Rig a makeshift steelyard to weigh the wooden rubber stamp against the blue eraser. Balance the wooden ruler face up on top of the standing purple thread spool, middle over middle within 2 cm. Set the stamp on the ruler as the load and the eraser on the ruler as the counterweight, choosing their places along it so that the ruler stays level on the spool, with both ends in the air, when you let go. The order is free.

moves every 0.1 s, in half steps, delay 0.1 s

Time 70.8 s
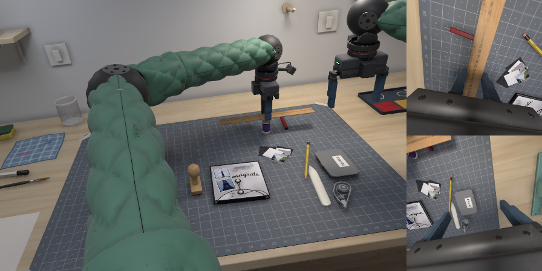C532 R590602437500600500599500511110e699564376 L540630478499600500511500401033e454560385

L497504497
L497498497
L499498498501500498519
hold
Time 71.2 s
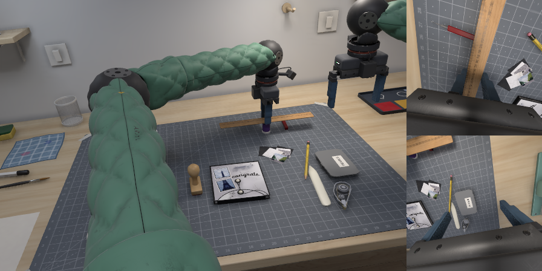C532 R590602437500600500599500511110e700564376 L540633478499600500511500401033e454561385

hold
hold
hold
hold
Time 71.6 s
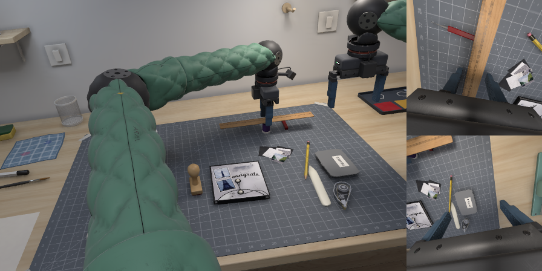C532 R590602437500600500599500511110e700564376 L540633478500600500511500401052e454561385

hold
hold
hold
hold
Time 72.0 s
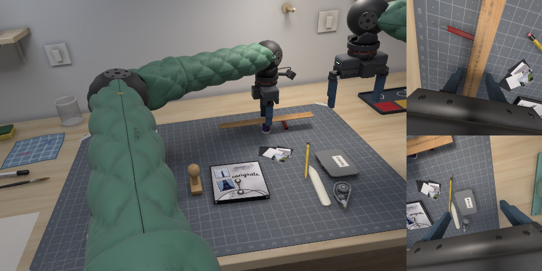C532 R590602437500600500599500511110e700564376 L540633478500600500511500401052e454561385

L494468492500498500500e511492504
L486440483e497476497
L475422467501492498500e473470487
L463428449499486496500e452476479
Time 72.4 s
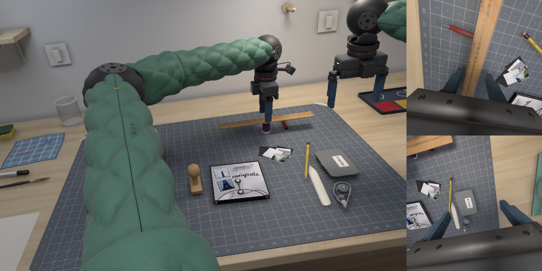C532 R590602437500600500599500511110e699564376 L539627477500600501512501401052e452557384

L449440434499484496500e430482468
R492496498500500500496 L443466422499484496500e421494463
R469500492502500501500 L438484416500484494500e415500457
R443504487504500501490 L436496415500484494500e416506453
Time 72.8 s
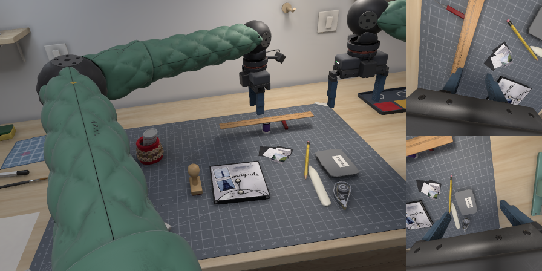C532 R590602437500600500599500511110e699564377 L529615463503600501523501403052e435550376

R420506482504500499500 L434498415499484496500e417508449
R402508478506498500494 L435498413499484496500e418512446
R398508477506498500500 L435498413501484496500e421512442
R399510475506500502494 L435500413501484496500e425510439
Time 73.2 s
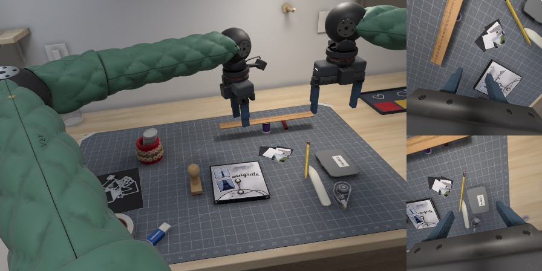C532 R574603434500600503599500512094e689564384 L516614445506600503535500406052e414550363

R399508475506500502500 L436498415499484496500e428510436
R398508477506500502494 L438498416499484496500e431510433
R396510476506500502500 L437500414501484496500
R396508476506498502493 L437498414501484496500
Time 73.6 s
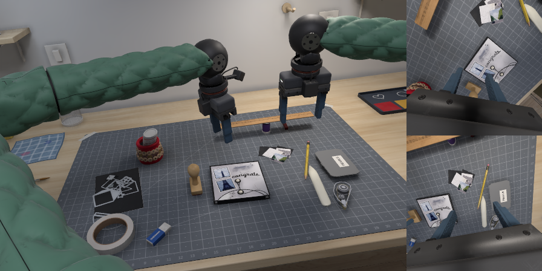C532 R551606429499600507599500512082e673564393 L502614426509599505546500411052e397550346

R398508477506498500500e408502534 L437496414501484496500
R401508476506500500494 L438496416501484496500
R403508476506500502500 L440498417501484496500
R403510476506498502494 L442500417501486496500e450516411
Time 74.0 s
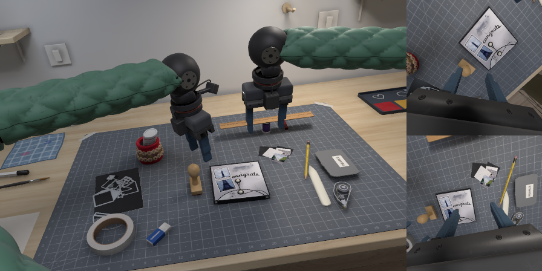C532 R528609424499599512599499512069e653563400 L487614408511599508557500418052e381553326

R403508476508498502500 L444508418501486496500
R400508478508500502500e401502516 L441516419501484496500
R405510477506500502500 L444530424502484499500
R412512479506500502500 L452540433502486499500
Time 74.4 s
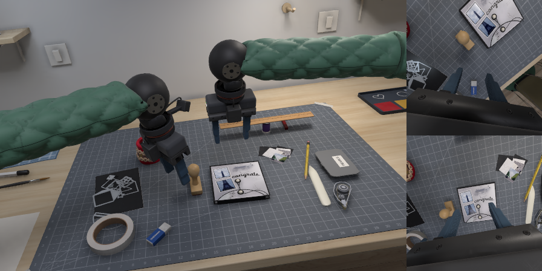C532 R506611419498599516599500513063e633564404 L474617390514598511566500425052e369558303

R424518483 L462546446501488498500e479524433
R434524484504498501500 L470550455501488498500
R449528489 L478544464
R462530488 L482538469500496500500
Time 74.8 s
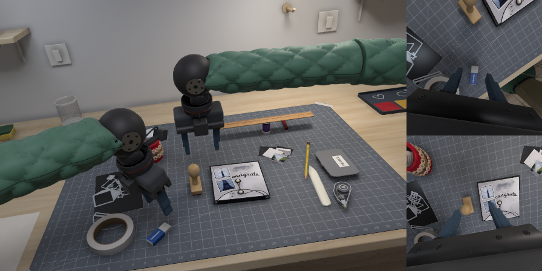C532 R488615415498598520599499513063e616565405 L464627378514598514573500432052e364564286

R481516494502500501500 L491520483
L498504493
hold
R503496499
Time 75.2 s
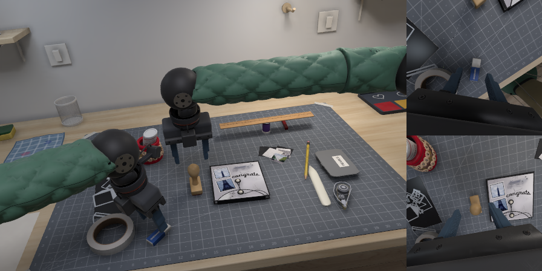C532 R482620414498598520599499514063e610568405 L461633373514598515574500433052e362566280

hold
R501498498
R503496497
L504498501
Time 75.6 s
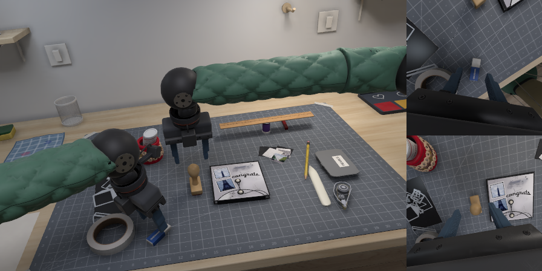C532 R482620414498598520599499514063e610568405 L461633373514598515574500433052e362566280

hold
hold
hold
R501520496 L504512495502494499500
